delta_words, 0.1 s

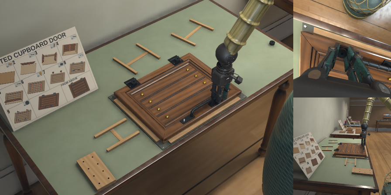R 322 1298 1325, 0 100 0, -77 0 -64, 24. Base. Camera 1361, 1 70 71, 100 -1 0

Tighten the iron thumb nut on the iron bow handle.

R down 1 near 1 cw 27 close 9 B500500500
